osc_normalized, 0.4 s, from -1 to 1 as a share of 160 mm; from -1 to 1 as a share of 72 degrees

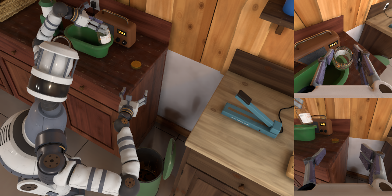R 443 131 946, 47 87 -14, 88 -47 0, 96. L 340 492 1096, 82 12 -56, 14 -99 0, 54. Camera 207 -746 1989, 21 61 -77, 97 -25 6

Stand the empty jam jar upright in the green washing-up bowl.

[0.000, 0.000, 0.000, 0.000, 0.000, 0.000, -0.60, -0.010, 0.021, -0.001, 0.000, 0.001, 0.005, 0.25]
